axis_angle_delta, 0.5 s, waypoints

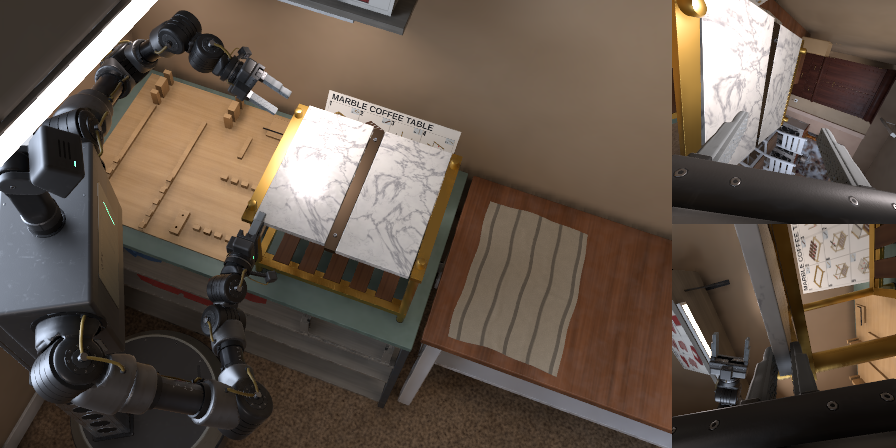R 450 159 371, 49 87 -2, -2 -1 -100, 16. L 530 396 535, 78 -46 -43, 37 -22 90, 80. Base. Camera 414 -685 1849, 13 47 -87, 98 -17 5

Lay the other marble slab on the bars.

right position: -0.1 0.2 -1.2; rotation: 0.52 -0.70 -0.49 1.5; gripper: 0.0
left position: 0.2 0.0 -0.1; rotation: 0.01 1.00 -0.08 0.1
base: 0.0 0.0 0.0
